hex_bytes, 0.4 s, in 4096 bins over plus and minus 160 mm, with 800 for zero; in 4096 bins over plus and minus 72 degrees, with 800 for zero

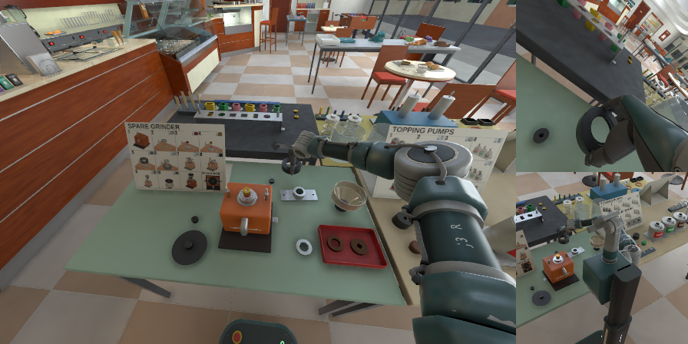R 154 552 577, -1 100 0, 9 0 100, 84, tips 15 -1 125, 24 99 126, 6 97 125, -10 40 60, -21 40 54. Base. Head 6 46. Camera 635, 0 72 69, 100 0 0

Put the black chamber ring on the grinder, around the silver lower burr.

9C256E55A80080080046C8008008008008008008008008008028157D37F88187D3800800800800800
